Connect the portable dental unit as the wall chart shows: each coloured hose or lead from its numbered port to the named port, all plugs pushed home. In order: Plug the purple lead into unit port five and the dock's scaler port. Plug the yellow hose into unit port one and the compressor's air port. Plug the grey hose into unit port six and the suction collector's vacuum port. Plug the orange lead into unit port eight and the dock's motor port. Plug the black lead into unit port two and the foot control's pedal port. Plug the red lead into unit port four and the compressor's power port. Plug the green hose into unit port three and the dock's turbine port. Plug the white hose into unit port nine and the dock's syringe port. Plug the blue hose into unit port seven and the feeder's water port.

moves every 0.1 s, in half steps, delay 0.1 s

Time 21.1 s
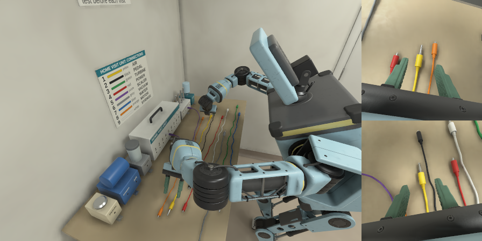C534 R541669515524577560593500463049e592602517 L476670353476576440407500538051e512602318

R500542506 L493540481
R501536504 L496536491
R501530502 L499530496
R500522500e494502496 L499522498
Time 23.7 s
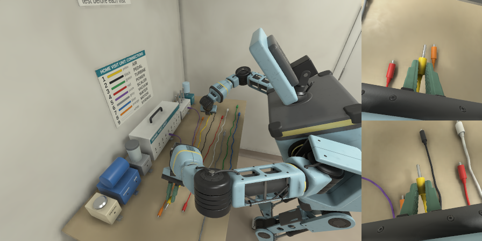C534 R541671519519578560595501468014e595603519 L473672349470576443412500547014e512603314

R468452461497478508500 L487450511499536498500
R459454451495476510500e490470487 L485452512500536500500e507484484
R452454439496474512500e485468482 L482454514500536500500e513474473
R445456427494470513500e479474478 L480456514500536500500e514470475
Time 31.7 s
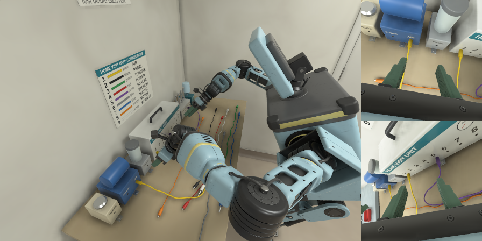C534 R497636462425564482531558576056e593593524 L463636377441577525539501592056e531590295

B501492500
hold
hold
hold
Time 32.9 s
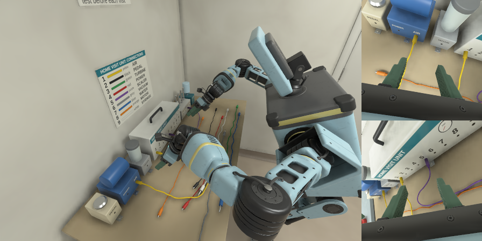C534 R503639464427568494544554572056e593592527 L466639372438577516525500597056e534592296

R539526502508534486500 L520524432500462500500e515530473
R539526502505534485500 L521526434500462500500e515524477
R540526499505532485500 L523524433498462501500e515518479
R540526499508532486500 L523524433498464501500e516516481
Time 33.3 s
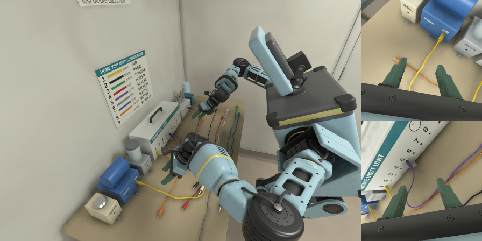C534 R510644464434574513564546562056e588589521 L470644359436577500500500600056e538597290

R539524500508532486500 L522524431500464500500e520510479
R538522498506532487500 L522522431500462500500e518514480
R539522500506530487500 L523520433500462500500e518516480
R539524500506530487500 L524524435500462500500
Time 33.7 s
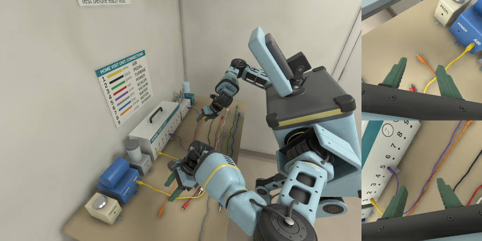C534 R520650464449579533583535544056e582588515 L476650342439577480469500595056e542601285

R540524497506530487500e476498466 L526524434500462500500
R540524497506532487500 L526524434498464501500
R542522498508532486500 L526524434498464501500
R544524498507532484500 L526524434500462500500
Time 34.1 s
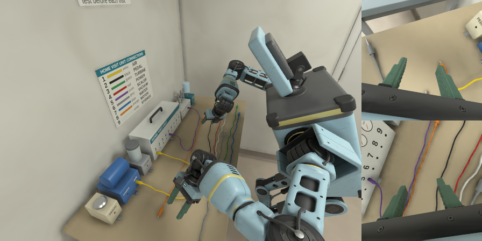C534 R528655464464581545593526527056e577588508 L481654329446577465446500584056e546604281

R543524496505534485500e479508468 L526524434500462500500
R545526495505534485500e483488462 L526524436500464500500
R545524495507532484500e486472454 L525524438500464500500
R547522494507534484500e486484460 L524524441500464500500
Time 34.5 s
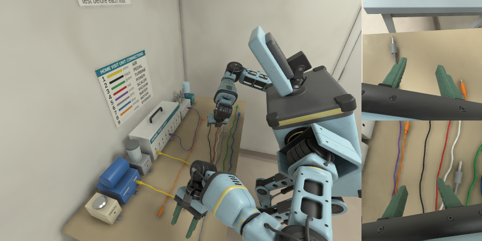C534 R539661463489582557599513500056e573589501 L487660313459577450422500563056e551608277

R545522495508534486500e485508474 L524524446500468500500
R545522495506534487500e487506473 L521524451500470500500
R547524494506530487500e490500474 L520526453497472499500
R542520492505526490500e492502480 L518522459500478500500
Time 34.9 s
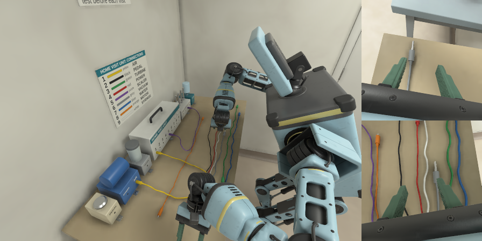C534 R550666462513578561597504475056e570588493 L492666301473577442409500542056e555611275

R526512494502516493500e495506493 L511512474500488500500
hold
L500500500
hold
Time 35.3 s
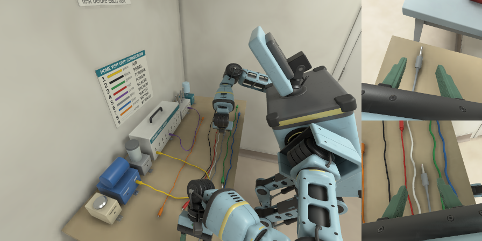C534 R554668461522577560594500466056e569588491 L494668296478577440406500534056e557612274

R501502502500500500468 L499504498500500500468
R511520517 L497520486
R521538531500502500500 L494536474
R517544528 L495542476
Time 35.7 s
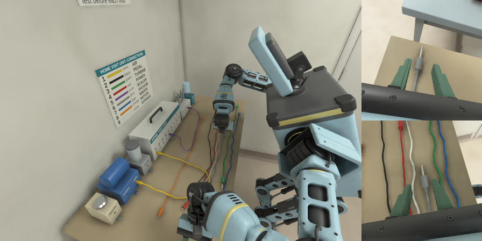C534 R556671463522577560594500466031e569589492 L494672294478577439406500534032e557612273

R509542518 L497542486
R504536509 L497538493
R501530504 L499530496
R501522502 L500520500
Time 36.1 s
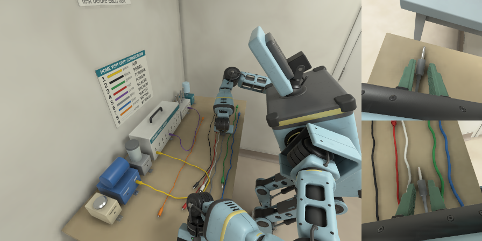C534 R558679467523577560594500465024e569595495 L493680291478577439406500534024e557614274

R502514499 L498514501
hold
hold
L500506500502502499500
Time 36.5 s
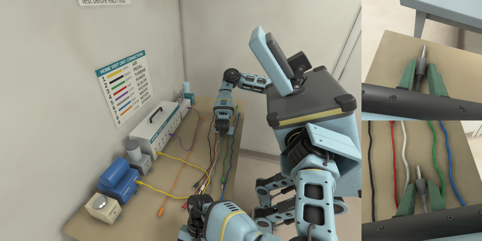C534 R558682467522576560594500465024e568597495 L493682291478576439406500534024e556614274

R499504498500500500476 L500506500502502499476
hold
hold
hold
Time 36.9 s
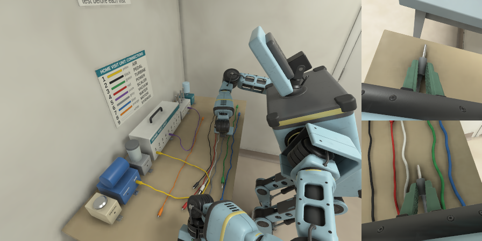C534 R558682467523576561594500465014e568597494 L493682291477576440406500535014e556614274

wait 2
R494472500498498501500e505476502 L500474506
R488440498498494501500e512454504 L499442513499504498500e510500494
R481426497500482500500e515446500 L493426526500514500500
R473430498502470499500e514452499 L489430537500524500500
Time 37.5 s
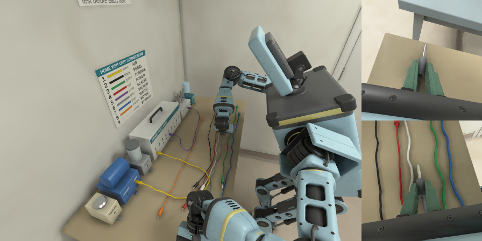C534 R557675467521577560594500467014e569592495 L492676293477577440407500536014e557613273

R461432500502464499500e516452496 L479432551500532500500
R451440502500462500500 L474440564499536498500
R445446502500462500500 L470446576500536500500
R439452504500464500500 L468452583500536500500
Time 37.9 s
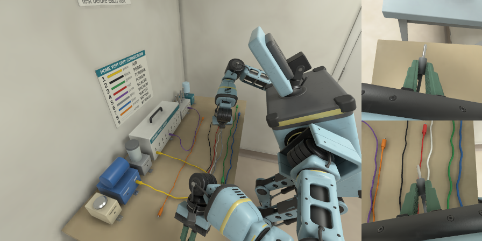C534 R550662467508576564599500488014e573582495 L489663302466577446416500554014e556612274

R437462503500466500500 L466462589500538500500
R435470504501466502500 L465470591502538499500
R435476504501466502500 L463478592502538499500
R433482505500466500500e504492500 L464484594500538500500
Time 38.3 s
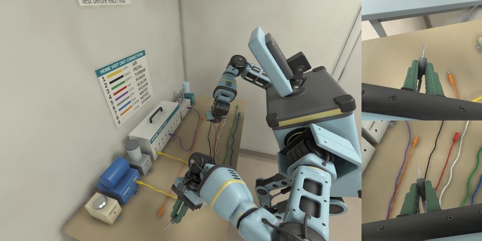C534 R535652467488577563598500519014e575578495 L481652323450577459437500578014e548607280

R433488505500466500500 L465488596500538500500
R432492503501468502500 L463492598500538500500
R433498505501468502500 L463498598502538499500
R433504505500468500500 L465502597502538499500
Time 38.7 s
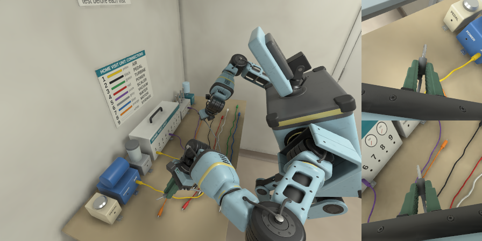C534 R520649468472577558590500543014e575577496 L473649344441577475462501592014e538602289

R435508504500468500500 L467506597500538500500
R434514502500468500500e496514506 L467514597500538500500
R436522501498466501500e493518505 L468522594503538501500
R438530501498466501500 L469528592503538501500
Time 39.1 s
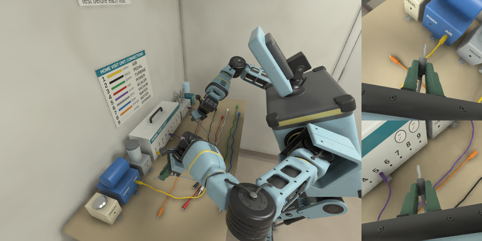C534 R507650469461577551579499561014e574581497 L466650363437577491487501599014e530600300

R442540501500464500500 L472538586500538500500
R444550500500462500500 L474548581500536500500
R452560499498462501500 L478558569500534500500
R463566498498464501500 L481564555502532499500
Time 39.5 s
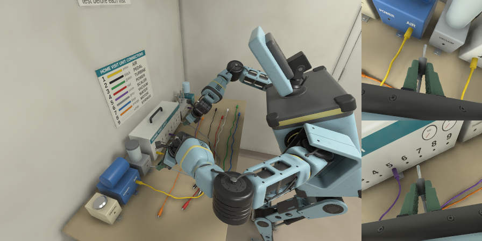C534 R493657469449577539560499580014e573588499 L460657383437577509515500599014e523603310

R472566500500472500500 L483562534502524499500
R479560502500482500500e493534503 L486558518500514500500e497514508
R489536500498490501500 L492536507501508502500e495510510
Le499504503
